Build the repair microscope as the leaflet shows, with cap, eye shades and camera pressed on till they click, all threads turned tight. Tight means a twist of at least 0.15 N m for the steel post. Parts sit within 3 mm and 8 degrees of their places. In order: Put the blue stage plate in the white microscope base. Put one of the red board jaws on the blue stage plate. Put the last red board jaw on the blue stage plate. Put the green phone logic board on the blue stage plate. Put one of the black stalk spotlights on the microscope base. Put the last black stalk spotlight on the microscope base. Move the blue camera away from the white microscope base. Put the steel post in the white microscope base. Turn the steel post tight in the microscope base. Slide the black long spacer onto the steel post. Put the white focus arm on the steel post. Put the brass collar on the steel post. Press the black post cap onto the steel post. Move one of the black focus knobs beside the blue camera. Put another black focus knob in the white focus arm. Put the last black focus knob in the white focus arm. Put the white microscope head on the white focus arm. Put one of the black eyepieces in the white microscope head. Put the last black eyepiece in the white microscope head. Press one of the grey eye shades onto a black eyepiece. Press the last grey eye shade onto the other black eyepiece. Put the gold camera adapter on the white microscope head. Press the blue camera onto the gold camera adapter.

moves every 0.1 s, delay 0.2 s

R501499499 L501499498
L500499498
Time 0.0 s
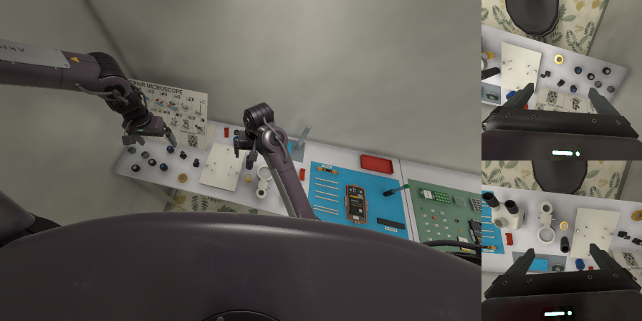C562 R512644334500600500400500504110e549618256 L425634339500600500400500504110e396514289 E504562

L497498498
L492497498501499501500
L486496497501498502500
L481496496501497503500
L476495494502497503500
L472494492502496503500
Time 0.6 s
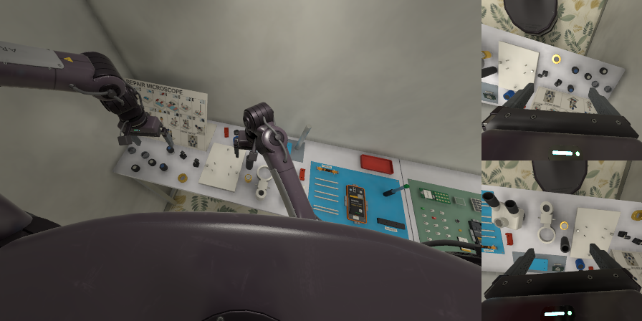C562 R512644334500600500400500504110e549618256 L420633338498600501400498502110e394514286 E504562

R501500498 L468495489501496504500
L466496486501496504500
L466497484501496503500
L467498483501496502500
L469501482501496501500
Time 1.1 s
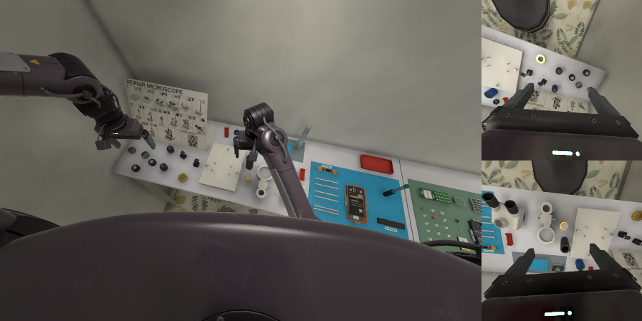C562 R512645334500600500400500504110e549618256 L403631333492600503400493494110e386515274 E504562

L471505481501497500500
L476509480501498498500
L482513480500499497500e486519477
L489517480500501496500e486525478
L497522480500502495500e487529479
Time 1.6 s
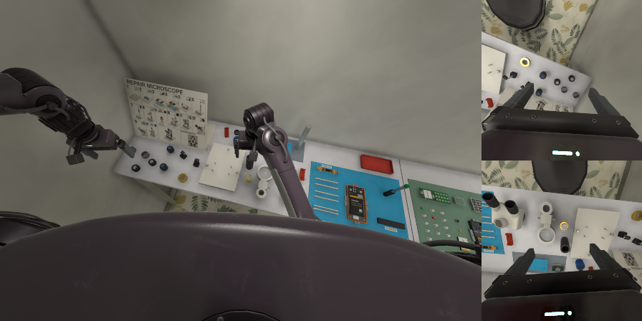C562 R513645334500600500400500504110e549618256 L388634323494600504401494489110e378521260 E504562

L507526481500504494500e489532482
L517529482499507492500e491537486
L526531486499509491500e494542492
L535531490499511491500e496544497
L544530493500514491500e499543502
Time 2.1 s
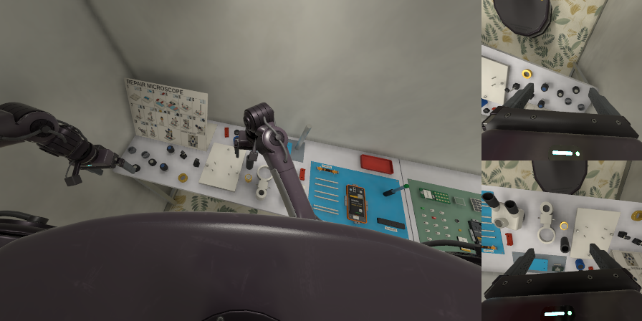C562 R513645335500600500400500504110e549618256 L392651313509600503400509499110e373539251 E504562

L550528496501517491500e503542507
L556524500501519492500e506540513
L558521501501521493500e510538521
L559516504503523493500e512532524
L559512504503524494500e514526528
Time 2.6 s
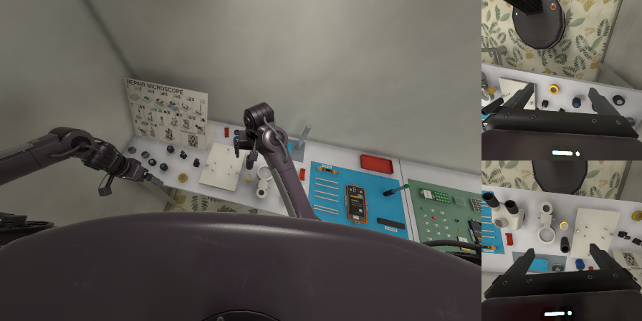C562 R513644335500600500400500504110e549618256 L417664312524597499407523528110e375561256 E504562

L557509504504525496500e517523532
L553505505505527497500e519518534
L547503504505527498500e520512535
L542500505506527500500e521507535
L536499505506526502500e522503535
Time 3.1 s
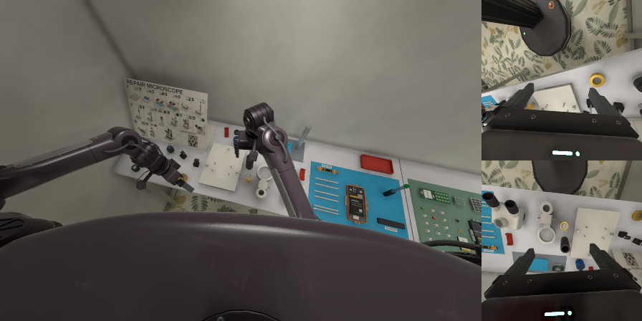C562 R513645334500600500400500504110e549618256 L447670316530595492434527570110e384572273 E504562

L529498506506525503500e522499533
L523497507506524504500e522495531
L518496507507523505500e521492529
L514496508506522505500e521490527
L510495508506520506500e520489524
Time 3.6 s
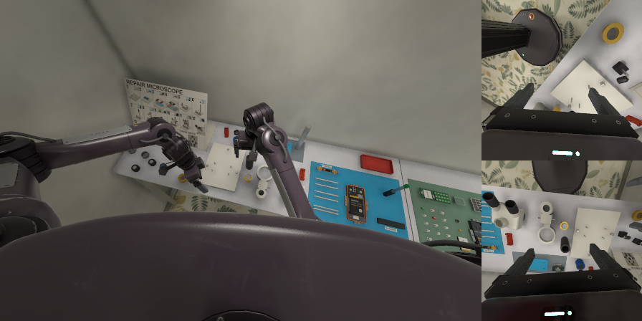C562 R512645334500600500400500504110e549618256 L464670321519598491478513597110e394570291 E504562

L506495509506518506500e519488521
L503496509505516506500e516489517
L501495509504513505500e515489515
L500495507504511505500e513491512
L500496506503509504500e511491510
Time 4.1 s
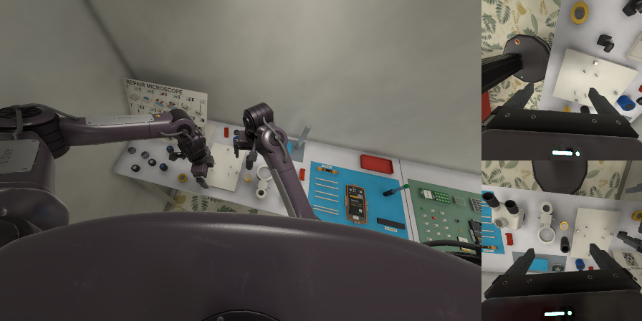C562 R512645334500600500400500504110e548618256 L466668326507600496508504600110e403564301 E504562

L500497505503506503500
L500498503502504502500
L500498500
L500499499500501501500
L501499499
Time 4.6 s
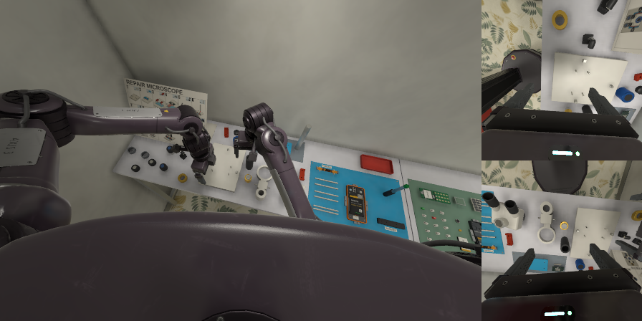C562 R512645334500600500400500504110e548618256 L466667329501600500521500598110e406561304 E504562

hold
hold
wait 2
L501499498
L501499497
hold
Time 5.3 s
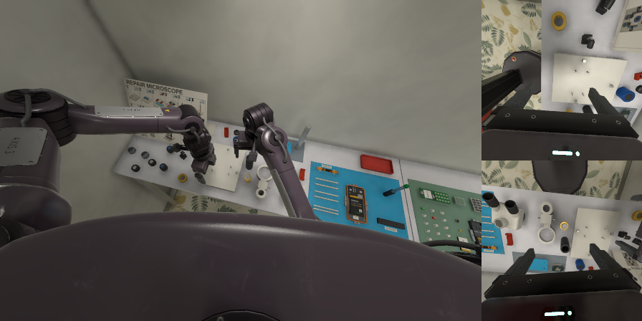C562 R512645334500600500400500504110e549618256 L466667329500600500521500598110e406561304 E504562

hold
L501499499
hold
R501499500501499500500
R502497504503498499500
R503494511506495498500
R503491517510492496500
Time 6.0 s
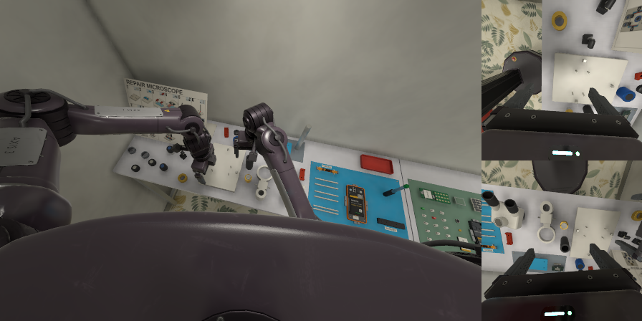C562 R512644336501600503400501501110e549618256 L466666329500600500521500598110e406561304 E504562

R503488523514490494500
R503484527516487493500
R503481531518483492500
R501479532520480490500
R500478531521477488500
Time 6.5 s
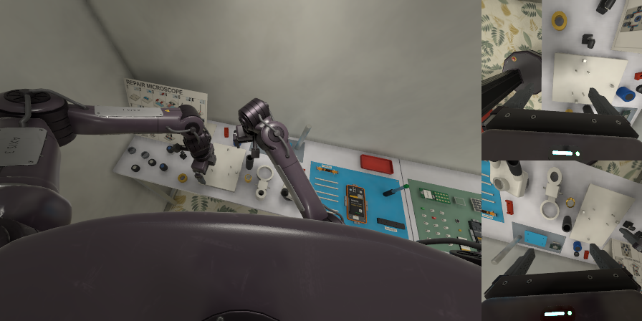C562 R513636351509594533404517478110e559616264 L466666329500600500521500598110e406561304 E504562

R500479529520474487500
R501482526519472485500
R502486521517471484500
R507492516513471482500
R513500510509471481500e543466517
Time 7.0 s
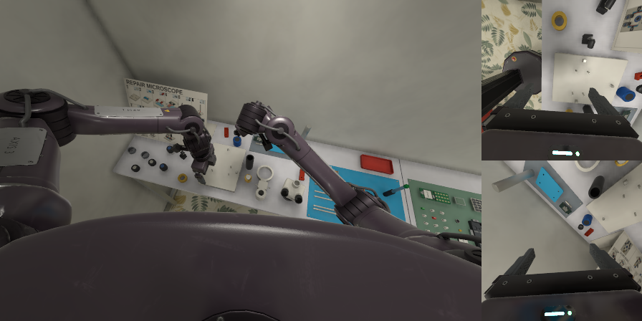C562 R513627365505573568434554447110e581605278 L466666329500600500521500598110e406561304 E504562

R522508504505471480500e544461513
R534516498501473479500e544458508
R546522493496475479500e542457502
R557524486492479480500e539457495
R567525479488483482500e537456489
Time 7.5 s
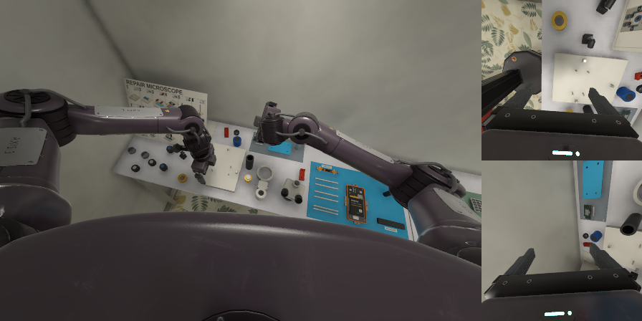C562 R530635366496571571493570429110e605583284 L466666329500600499521501598110e406561304 E504562

R574525472485486484500e533458484
R578522465483490486500e530461479
R577518457482494489500e525464475
R573514451481498493500e520469472
R566511447480501496500e517475471
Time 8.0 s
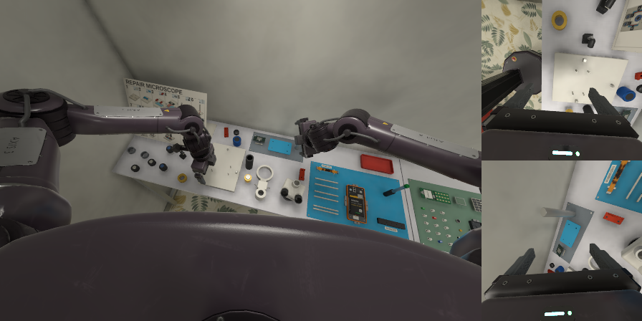C562 R568646351504586550524548416110e624560273 L466666329500600500521501598110e405561304 E504562

R556509445481502498500e512480473
R546506445483503500500e510485472
R535504447485504502500e508488473
R525502451486505504500e505491478
R518501457488504504500e503495481
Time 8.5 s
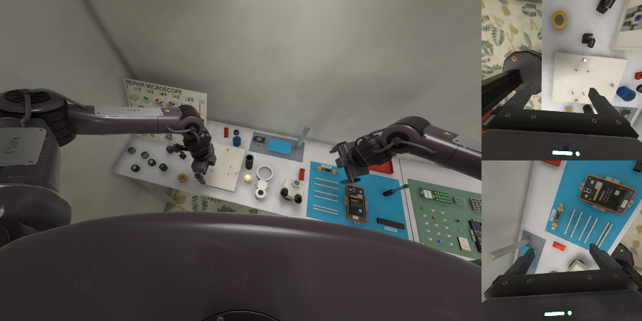C562 R599651320507599516520514403110e632550255 L465666329500600500521500598110e405561304 E504562

R511501464490504504500e503498484
R506500471493503504500e501499488
R503500479495502503500e501498493
R501500487497502502500
hold
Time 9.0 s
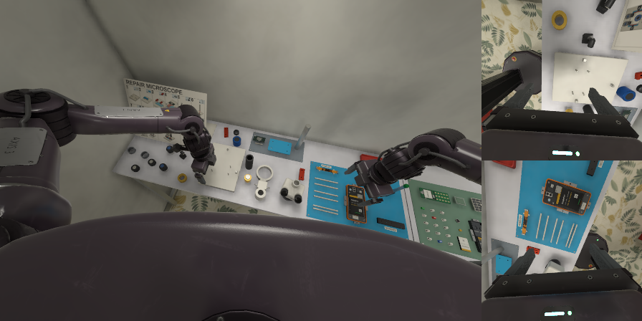C562 R604652305500600501514501401110e633548245 L465666329500600500521500598110e405561305 E504562

R499499499
hold
hold
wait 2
R498498498
hold
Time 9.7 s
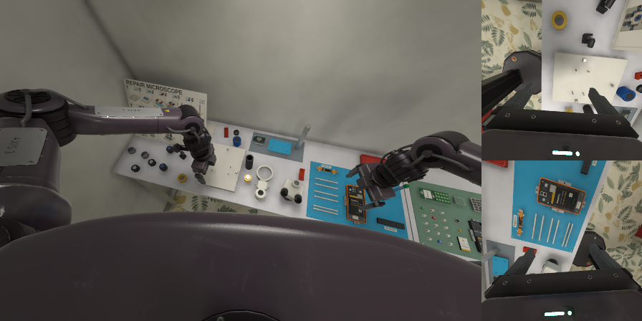C562 R605652304500600500513500401110e633548245 L466667329500600500521501598110e405561305 E504562

hold
hold
B501499499
B507496496
B516490491
L501500501 B526484485
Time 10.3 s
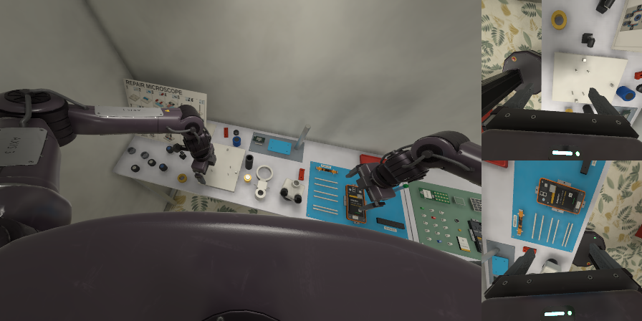C562 R605651304500600501513501401110e634548245 L466666329500600500521500598110e406561305 E504562

R503502503499500500500 B533478480
B539474477
B543472475
B544472473
B542472474
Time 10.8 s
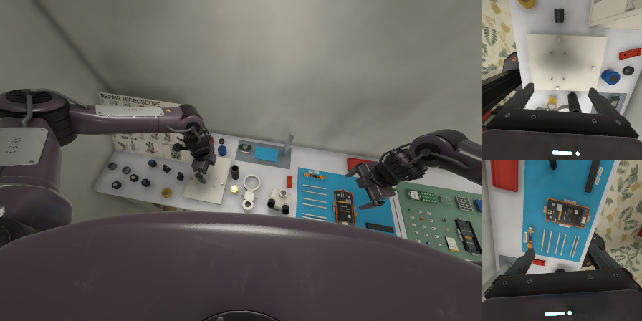C562 R605652304500600500513500401110e634548245 L466667329500600499521501598110e406561305 E504562

B540474476
B535477479
R498498498 B529481482
B521486487
B512493492
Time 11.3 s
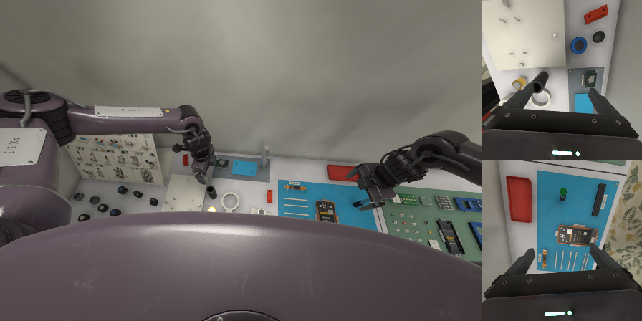C563 R604652303500600500513500401110e633548243 L465667328500600499521501598110e405561303 E504562

hold
hold
hold
hold
hold
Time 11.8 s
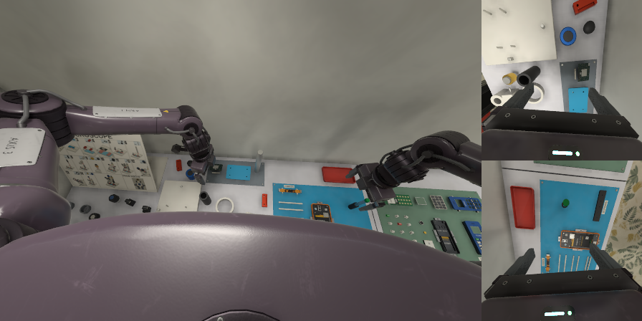C562 R604651304500600500513500401110e634548245 L465666329500600500521500598110e405561305 E504562

hold
hold
hold
hold
hold
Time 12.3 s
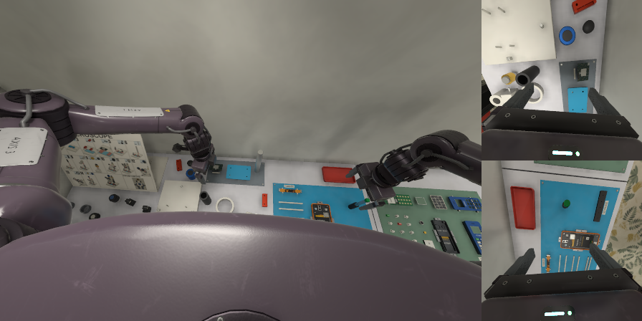C562 R604652303500600500513500401110e633548244 L465667329500600499521501598110e405561304 E504562

E500495
E502476
E504453
E506440
E505450
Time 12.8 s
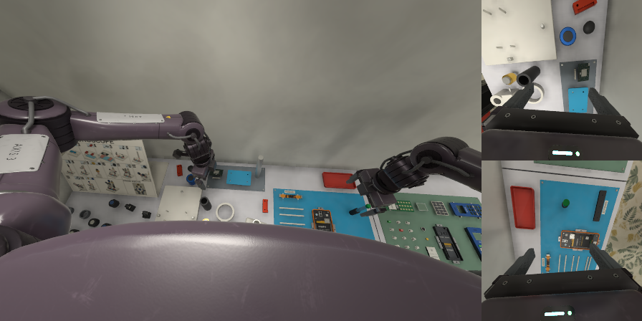C556 R605653300500600500512500401110e633549241 L466668327500600499522501597110e406563303 E504556

hold
hold
hold
hold
hold
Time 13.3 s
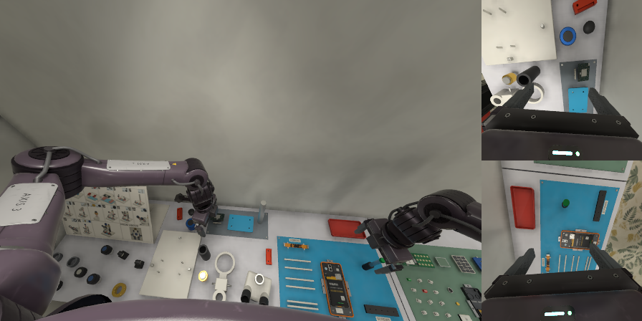C548 R606655297500600500511500401110e634551237 L468670325500600500524500597110e407565302 E505548

hold
L500500499500500500486
L504502500
L509506502500499500500
L518513506500497500500
L528519509500496500500
L537525512501494500500
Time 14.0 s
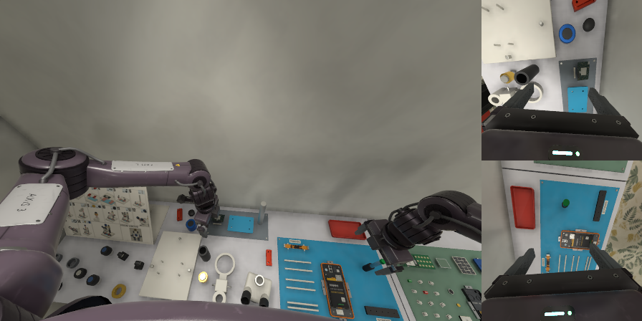C548 R606655297500600500511500401110e634551237 L471673326500600499523501597103e413568305 E505548

L543529513501494499500
L543529513501494499500
L538527511501494500500
L529523509501496500500
L520519506501497499500
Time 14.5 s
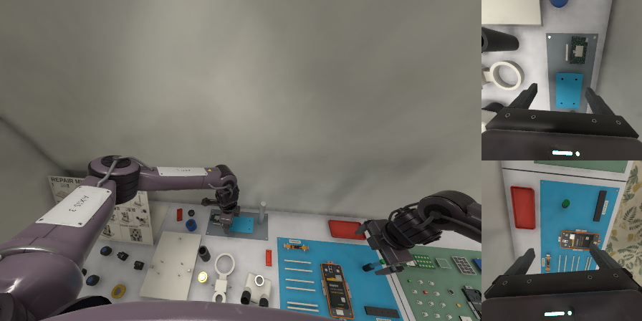C548 R606655296500600500511500401110e633551237 L492688334500600499512501599096e437580308 E505548

L509515503
L501510500
L498505499
L499501499
hold
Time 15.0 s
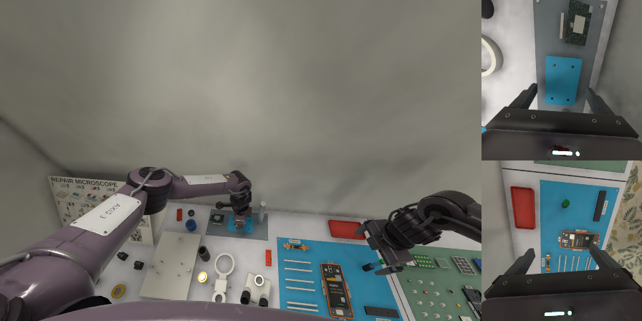C548 R606655296500600500511500401110e633551237 L500696337500600500508500600096e446585306 E505548

hold
hold
hold
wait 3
L497500499
hold
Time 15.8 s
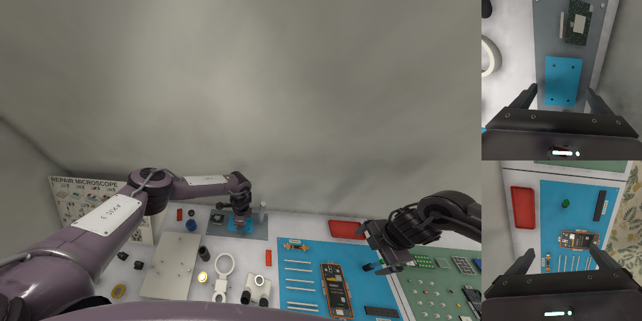C548 R606655296500600500511500401110e633551237 L500697337500600500508500600096e446585306 E505548

L498500499
hold
hold
L499505499
L499511499
L499514498
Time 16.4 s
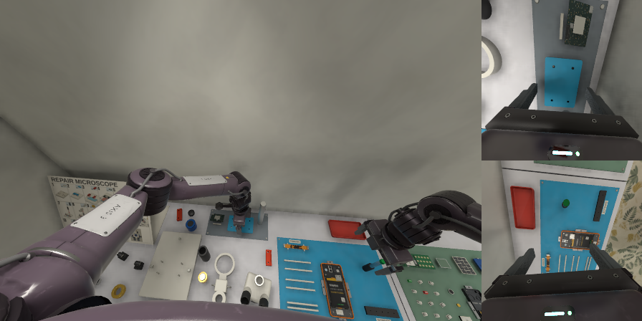C548 R606655296500600500511500401110e633551237 L500699337500600500508500600096e446585306 E505548

L499513498
L499507499500500500500
L498501499
hold
hold
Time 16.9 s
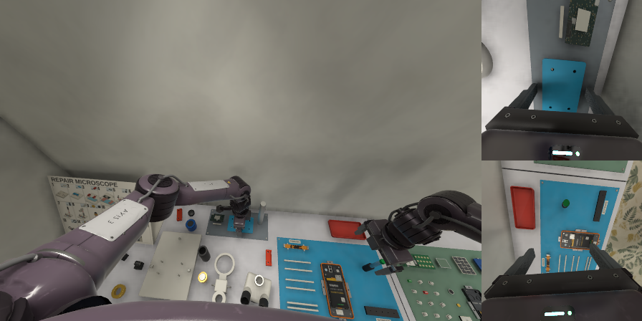C548 R606655296500600500511500401110e633551237 L499703337500600500508500600096e449588304 E505548

R499499499500500500470 L499499499500500500460
L499499499500500500460
L499499499500500500460
hold
L499499499500500500460
L499499499500500500460
R498499499 L499498499500500500490
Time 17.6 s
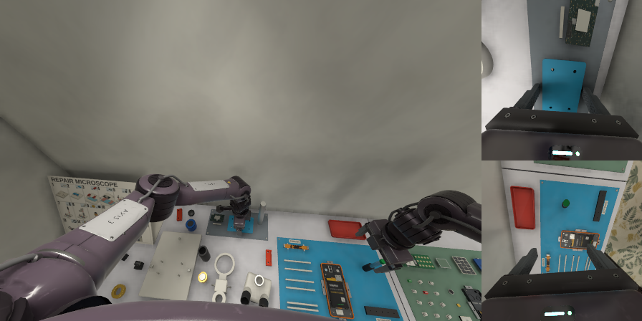C548 R606655296500600500511500401080e633551237 L499703337500600500508500600075e450588304 E505548

R494501499 L499493499500500500490e501494503
R489504500500501499500 L497486498500500500490
R480508501500501498500 L491480494
R470512502500502497500 L483476489
R460517502500502496500 L473470483
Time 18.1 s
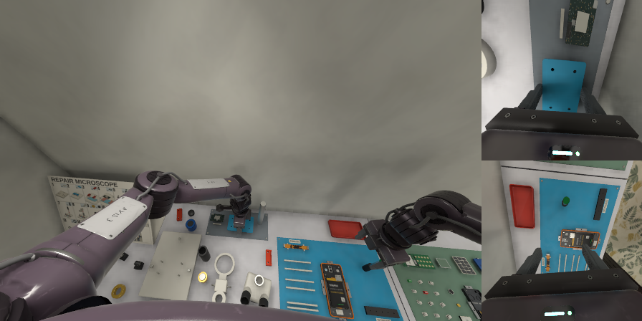C548 R603657297501600500510500400080e633552241 L499699336500600500508500600075e445585306 E505548

R454521502500503495500 L466466477
R450522503500503495500 L463464474
R450523503500503495500e473518560 L462463473e453477495
R451523503500504495500 L462465472e455477491
R451523504500504495500 L461468470e455480485
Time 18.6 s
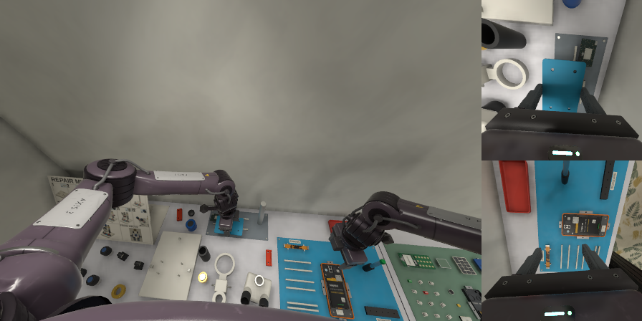C548 R580668298509600499505499400080e624560268 L483682325500600500508500600075e419574305 E505548

R450523503500503495500 L458475469500499500500e456483479
R449523503501503495500 L455484467e456485473
R449523503501503495500 L453497467
R450522504501503496500 L454508468
R455520503500503496500 L456518470
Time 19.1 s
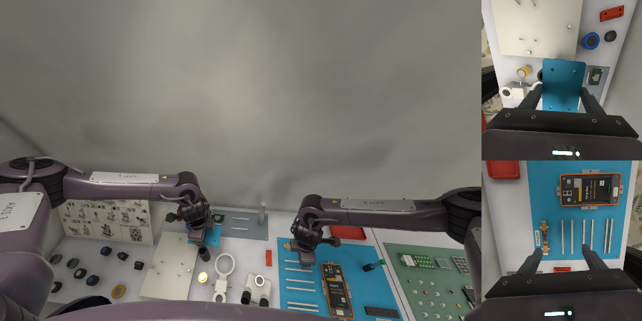C548 R553682300519598499498499400080e598575292 L461669308500600501507499600075e394565291 E505548

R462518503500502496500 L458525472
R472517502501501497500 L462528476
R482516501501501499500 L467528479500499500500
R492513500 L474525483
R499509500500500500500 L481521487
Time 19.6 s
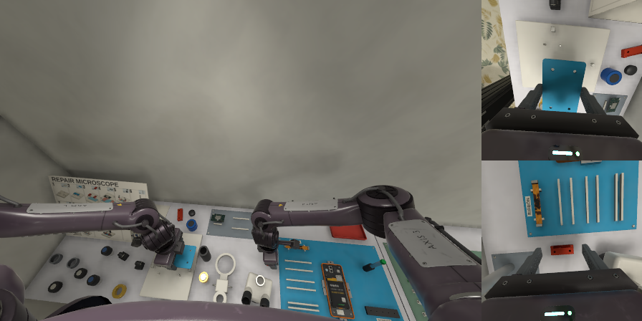C548 R533693301526597498494500400080e576586296 L439681293500600500507500600075e382565273 E505548

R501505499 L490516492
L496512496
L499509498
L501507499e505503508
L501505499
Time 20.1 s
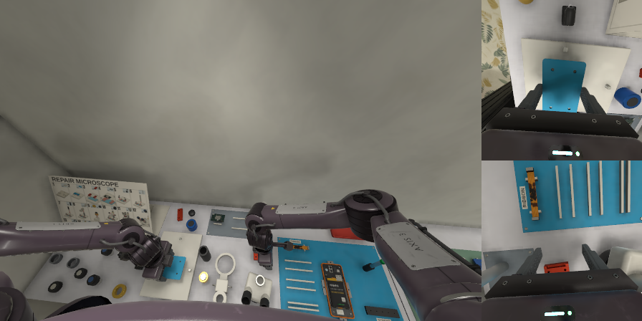C548 R531696302526597498494500400080e574588296 L431692288501600500506500600075e381567271 E505548

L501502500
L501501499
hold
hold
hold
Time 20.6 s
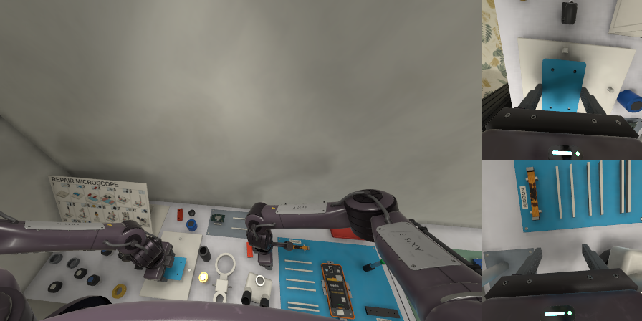C548 R531696302526597498494500400080e574587296 L431694288501600500506500600075e382567272 E505548

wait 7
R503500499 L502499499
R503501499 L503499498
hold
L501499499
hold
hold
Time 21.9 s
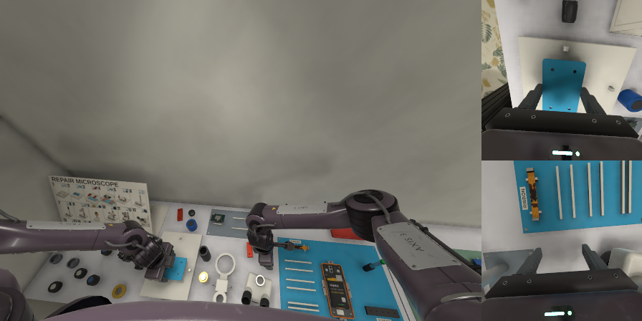C548 R532696302526597498494500400080e574587296 L432693288501600500506500600075e382568273 E505548

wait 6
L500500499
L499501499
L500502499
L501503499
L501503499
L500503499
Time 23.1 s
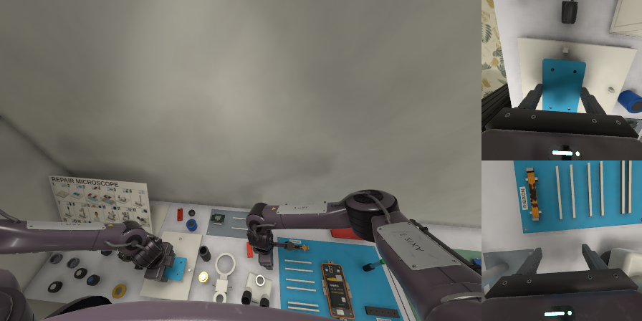C548 R532696302526597498494500400080e574587296 L432694288501600500506500600075e383568273 E505548

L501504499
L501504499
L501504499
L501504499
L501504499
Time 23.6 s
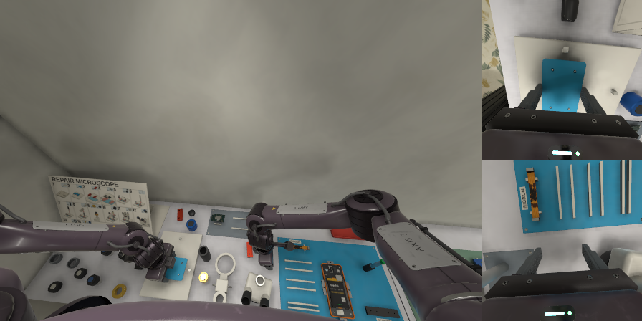C548 R532696302526597498494500400080e574587296 L431697288500600500506500600075e383570274 E505548

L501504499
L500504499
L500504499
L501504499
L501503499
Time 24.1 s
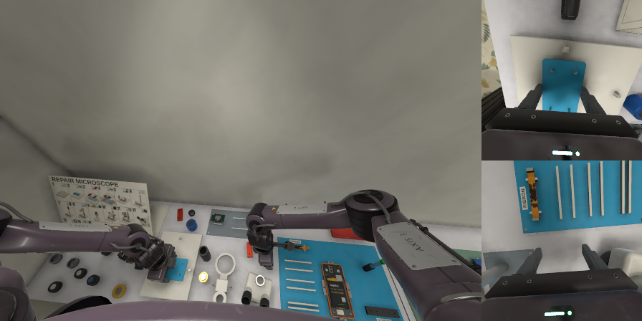C548 R532696302526597498494500400080e574587296 L431700288501600500506500600075e384571275 E505548

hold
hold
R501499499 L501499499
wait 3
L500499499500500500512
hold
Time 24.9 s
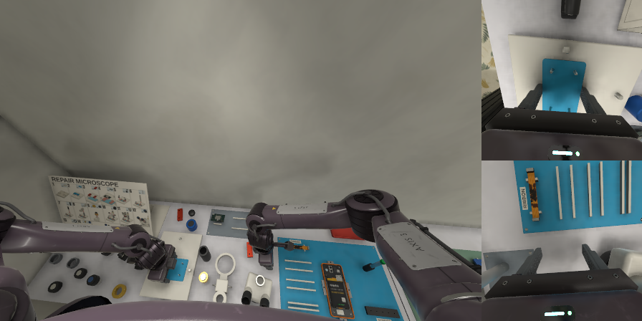C548 R532696302526597498494500400080e574587296 L431701288501600500506500600075e385572275 E505548

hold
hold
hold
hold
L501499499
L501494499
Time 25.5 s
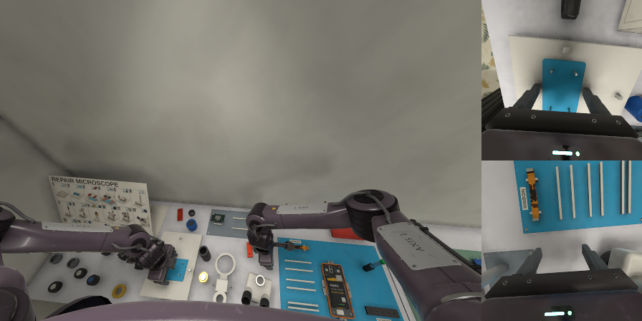C548 R532696302526597498494500400080e574587296 L431701288501600500506500600087e385572275 E505548

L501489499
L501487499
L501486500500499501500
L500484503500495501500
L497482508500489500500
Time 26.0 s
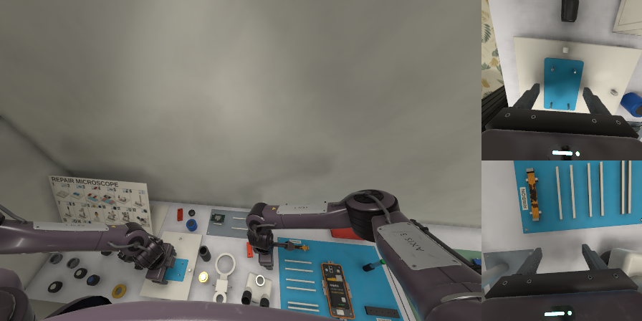C548 R532696302526597498494500400080e574587296 L431695289500600500506500600087e383569273 E505548

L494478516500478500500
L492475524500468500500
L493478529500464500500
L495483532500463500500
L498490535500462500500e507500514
